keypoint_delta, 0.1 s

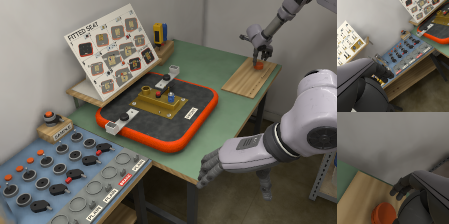R 468 848 1508, 0 100 -1, 74 0 67, 68, tips 15 5 125, 24 88 125, 5 89 125, -11 40 66, -27 38 59. L 118 488 391, -4 100 -8, 87 0 -49, 96, tips 15 12 123, 26 -105 124, 5 -106 125, -16 -106 122, -40 -102 103. Base. Camera 893, -2 62 79, 100 3 0

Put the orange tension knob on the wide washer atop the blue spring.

R499517501497500497504500504t500500500i500500500m500499500r500500500l500500500 L500500500501501501501501501t500500500i500500500m500500500l500500500 B500500500
